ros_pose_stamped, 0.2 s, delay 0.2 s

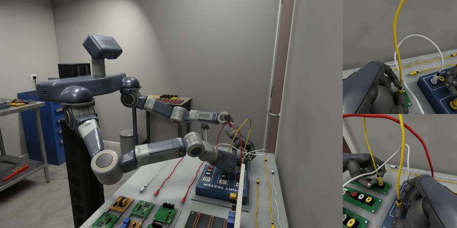R 669 -52 59, -5 65 -75, 100 9 1, 6, tips 17 32 106, 18 63 108, 6 43 68, -9 40 61, -21 38 54. L 732 41 47, -5 -67 -74, -100 9 -2, 7, tips 17 -32 107, 18 -62 108, 7 -44 63, -10 -42 56, -21 -38 54. Base. Camera 742 -922 508, -33 91 -26, 94 34 0
right_pose: {position: {x: 0.6691, y: -0.0517, z: 0.0586}, orientation: {x: -0.629, y: -0.694, z: -0.240, w: 0.256}}
right_gripper: {position: 0.0059}
right_thumb: {thumb_x: 0.0173, thumb_y: 0.0322, thumb_z: 0.1064}
right_index: {index_x: 0.0183, index_y: 0.0628, index_z: 0.1081}
right_middle: {middle_x: 0.0064, middle_y: 0.0433, middle_z: 0.0680}
right_ring: {ring_x: -0.0094, ring_y: 0.0399, ring_z: 0.0606}
right_little: {little_x: -0.0205, little_y: 0.0381, little_z: 0.0545}
left_pose: {position: {x: 0.7320, y: 0.0407, z: 0.0472}, orientation: {x: 0.625, y: -0.692, z: 0.250, w: 0.262}}
left_gripper: {position: 0.0068}
left_thumb: {thumb_x: 0.0172, thumb_y: -0.0316, thumb_z: 0.1066}
left_index: {index_x: 0.0178, index_y: -0.0622, index_z: 0.1078}
left_middle: {middle_x: 0.0065, middle_y: -0.0445, middle_z: 0.0632}
left_ring: {ring_x: -0.0101, ring_y: -0.0421, ring_z: 0.0562}
left_little: {little_x: -0.0210, little_y: -0.0382, little_z: 0.0541}
base: {forward: 0.0000, left: 0.0000, turn_left: 0.000}

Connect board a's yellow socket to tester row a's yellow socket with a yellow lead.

right_pose: {position: {x: 0.6706, y: -0.0548, z: 0.0694}, orientation: {x: -0.567, y: -0.810, z: -0.102, w: 0.113}}
right_gripper: {position: 0.0088}
right_thumb: {thumb_x: 0.0173, thumb_y: 0.0301, thumb_z: 0.1065}
right_index: {index_x: 0.0172, index_y: 0.0632, index_z: 0.1081}
right_middle: {middle_x: 0.0065, middle_y: 0.0433, middle_z: 0.0730}
right_ring: {ring_x: -0.0093, ring_y: 0.0399, ring_z: 0.0635}
right_little: {little_x: -0.0208, little_y: 0.0392, little_z: 0.0594}
left_pose: {position: {x: 0.7339, y: 0.0440, z: 0.0582}, orientation: {x: 0.566, y: -0.809, z: 0.108, w: 0.114}}
left_gripper: {position: 0.0088}
left_thumb: {thumb_x: 0.0172, thumb_y: -0.0295, thumb_z: 0.1067}
left_index: {index_x: 0.0173, index_y: -0.0643, index_z: 0.1078}
left_middle: {middle_x: 0.0065, middle_y: -0.0433, middle_z: 0.0737}
left_ring: {ring_x: -0.0101, ring_y: -0.0405, ring_z: 0.0617}
left_little: {little_x: -0.0203, little_y: -0.0381, little_z: 0.0584}
